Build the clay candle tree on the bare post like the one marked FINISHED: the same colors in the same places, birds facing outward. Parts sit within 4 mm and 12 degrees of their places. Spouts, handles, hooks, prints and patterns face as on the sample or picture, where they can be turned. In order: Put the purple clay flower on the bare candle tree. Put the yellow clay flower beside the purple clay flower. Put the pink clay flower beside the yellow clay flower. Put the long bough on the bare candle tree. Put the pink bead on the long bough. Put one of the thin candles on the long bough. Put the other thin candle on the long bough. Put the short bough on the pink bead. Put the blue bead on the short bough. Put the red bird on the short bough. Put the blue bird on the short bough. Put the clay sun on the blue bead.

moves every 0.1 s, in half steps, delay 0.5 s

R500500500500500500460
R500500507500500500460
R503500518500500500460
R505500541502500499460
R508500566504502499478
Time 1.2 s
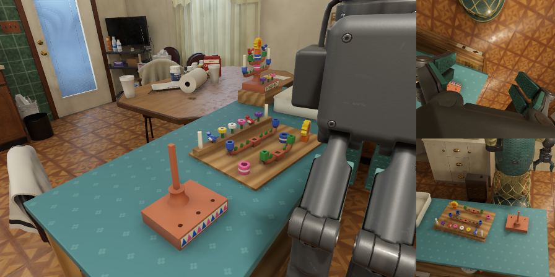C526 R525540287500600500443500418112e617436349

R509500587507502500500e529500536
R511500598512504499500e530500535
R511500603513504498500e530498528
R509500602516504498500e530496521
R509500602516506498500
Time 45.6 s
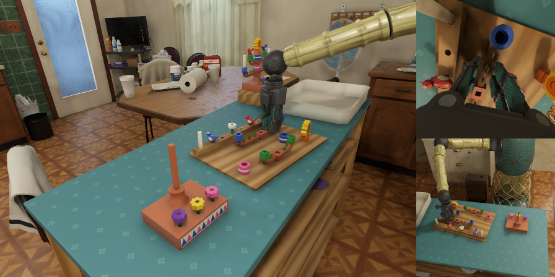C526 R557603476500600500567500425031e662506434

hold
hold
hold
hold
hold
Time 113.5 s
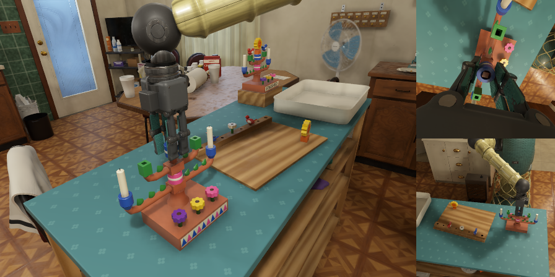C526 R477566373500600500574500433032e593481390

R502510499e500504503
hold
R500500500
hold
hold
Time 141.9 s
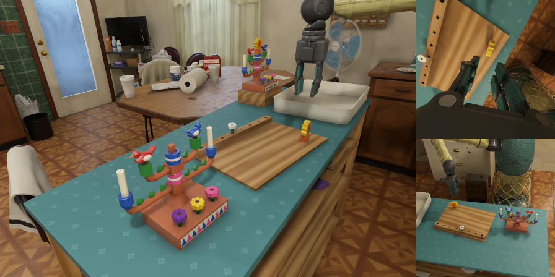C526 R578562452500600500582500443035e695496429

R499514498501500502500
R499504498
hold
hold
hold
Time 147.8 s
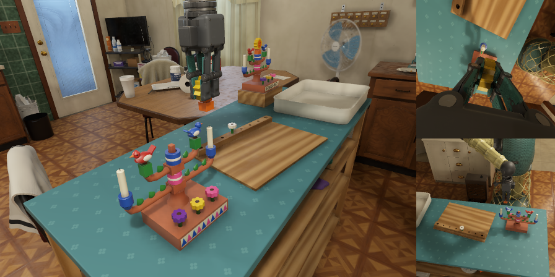C526 R492538384501600500575500433018e611471397

R494540495
R500526497
R502512499
hold
hold
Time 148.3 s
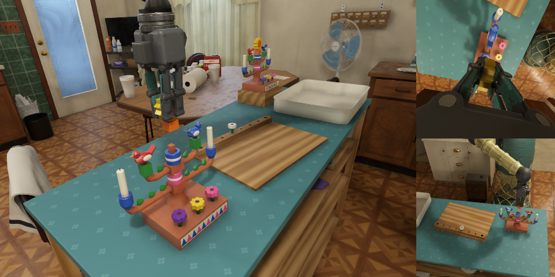C526 R477545373501600500574499433018e597475388

hold
hold
hold
R501500502
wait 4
R500502500
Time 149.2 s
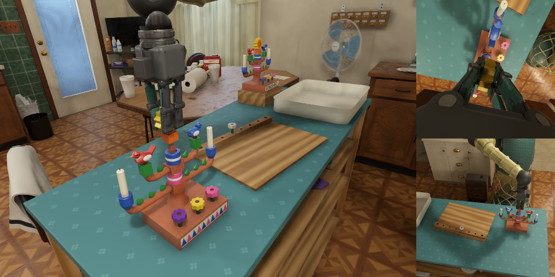C526 R477550372500600500574500433018e595477389

R500508500
R502510499
R502510499
R500508500
R499508498
R499508498
R502510499
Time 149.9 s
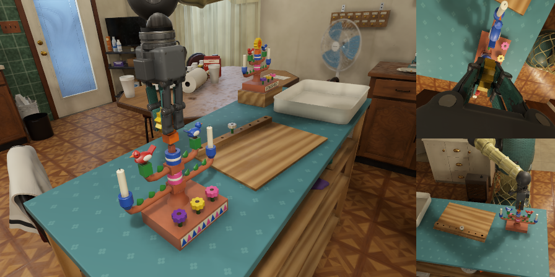C526 R477551373500600500574500433018e595477389

R502510499
R500508500
R500508500
R500508500
R499506498
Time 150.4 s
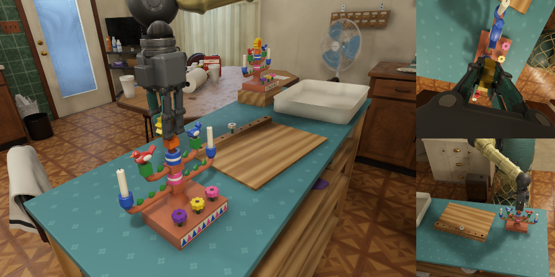C526 R477554373500600500574500433018e595478389

hold
hold
R502500499
R502500499500500500515
hold
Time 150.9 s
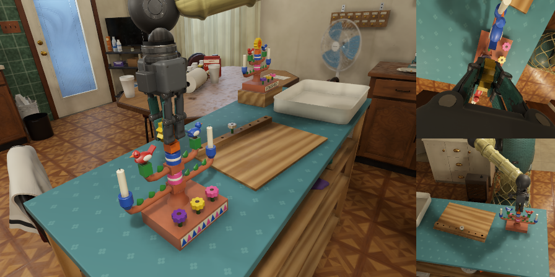C526 R477557373500600500574500433018e595479390

R500500500
hold
hold
R500488500
R499472498
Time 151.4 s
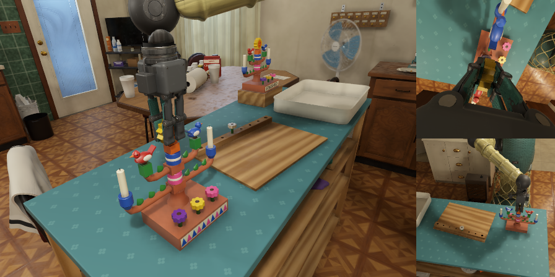C526 R477557373500600500574500433029e595479390

R500444497e505486494
R502420496e509478489
R507410485e513470483
R514418468500500500540
R519440454500500500540
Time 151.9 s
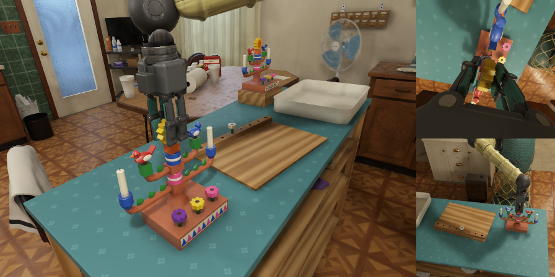C526 R477556373500600500574500433033e595479390

R521464448500500500540
R518484457499500498540
R513494473499500498537
R505498486
R502498496500500500500
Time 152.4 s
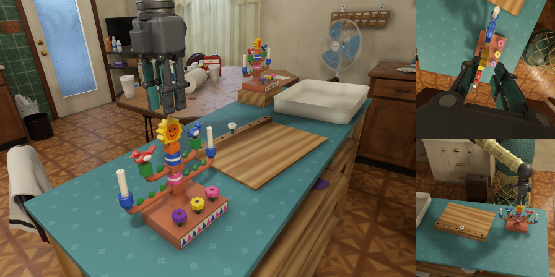C526 R479535368500600500574500433042e599470385

hold
hold
hold
hold
hold
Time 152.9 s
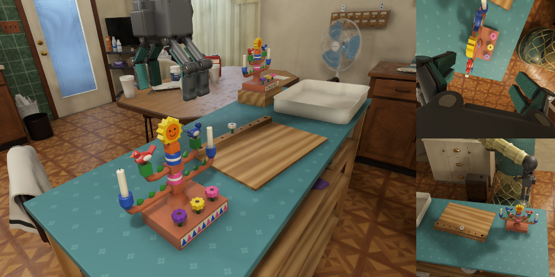C526 R483532360500600500574500433112e600467383

hold
hold
hold
hold
hold
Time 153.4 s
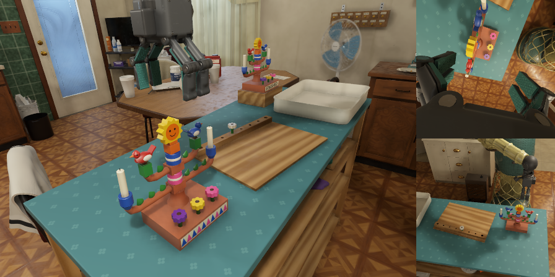C526 R483532360500600500574500433112e600467383

hold
hold
hold
hold
hold
